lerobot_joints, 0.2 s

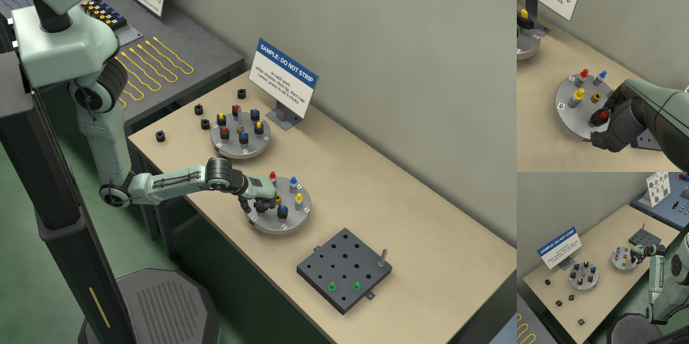R joints 34 -10 129 19 -87 -28, 440 -141 979, 0 0 -100, 100 -2 0, 30, tips 19 23 148, 19 92 150, 8 52 89, -13 49 79. Torso joints 768. Base. Camera 40 -1093 2328, 26 60 -75, 92 -39 0
{"j1.pos": 34.0, "j2.pos": -9.6, "j3.pos": 129.0, "j4.pos": 19.3, "j5.pos": -87.5, "j6.pos": -28.1, "grip.pos": 26, "thumb_x.pos": 19.2, "thumb_y.pos": 23.4, "thumb_z.pos": 148.2, "index_x.pos": 19.1, "index_y.pos": 92.0, "index_z.pos": 150.4, "middle_x.pos": 7.5, "middle_y.pos": 52.3, "middle_z.pos": 89.2, "ring_x.pos": -13.3, "ring_y.pos": 48.7, "ring_z.pos": 79.5, "t1.pos": 768.0, "forward.pos": 0.0, "left.pos": 0.0, "turn_left.pos": 0.0}

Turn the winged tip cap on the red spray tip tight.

{"j1.pos": 31.0, "j2.pos": -10.6, "j3.pos": 129.7, "j4.pos": 13.1, "j5.pos": -84.0, "j6.pos": -19.3, "grip.pos": 25, "thumb_x.pos": 19.3, "thumb_y.pos": 23.3, "thumb_z.pos": 148.1, "index_x.pos": 18.4, "index_y.pos": 89.7, "index_z.pos": 150.2, "middle_x.pos": 7.4, "middle_y.pos": 52.7, "middle_z.pos": 88.8, "ring_x.pos": -13.3, "ring_y.pos": 48.7, "ring_z.pos": 79.6, "t1.pos": 768.0, "forward.pos": 0.0, "left.pos": 0.0, "turn_left.pos": 0.0}
